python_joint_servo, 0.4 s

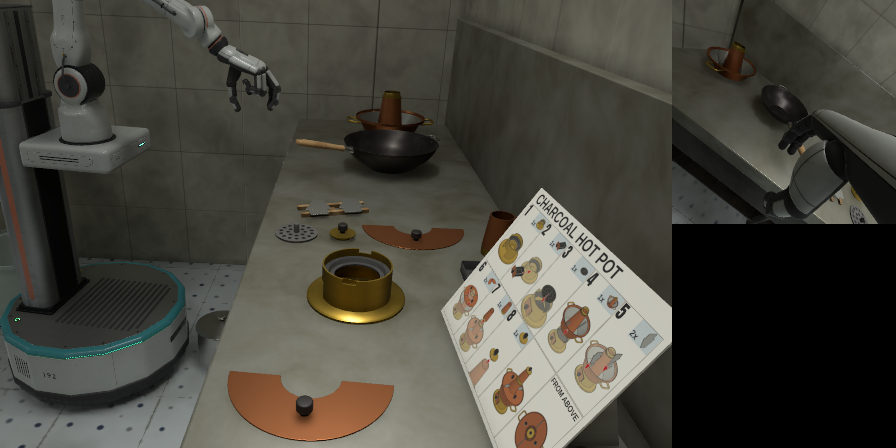R joints -1 -5 123 21 26 -41, 595 76 215, 8 6 -99, 97 23 9, 81, tips 21 15 177, 34 116 178, 9 118 178, -14 57 94, -30 55 85. Torso joints 475. Base. Camera 1096 -1600 593, -12 90 -41, 99 15 4
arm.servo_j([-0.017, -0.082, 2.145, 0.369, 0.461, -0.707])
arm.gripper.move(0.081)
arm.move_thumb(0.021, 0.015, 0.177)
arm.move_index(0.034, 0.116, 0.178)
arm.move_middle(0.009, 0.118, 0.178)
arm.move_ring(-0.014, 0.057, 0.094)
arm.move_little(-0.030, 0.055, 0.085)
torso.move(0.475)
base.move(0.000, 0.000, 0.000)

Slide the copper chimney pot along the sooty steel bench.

arm.servo_j([-0.184, 0.041, 2.096, 0.640, 0.266, -0.799])
arm.gripper.move(0.049)
arm.move_thumb(0.021, 0.030, 0.177)
arm.move_index(0.034, 0.096, 0.178)
arm.move_middle(0.009, 0.098, 0.178)
arm.move_little(-0.029, 0.055, 0.085)
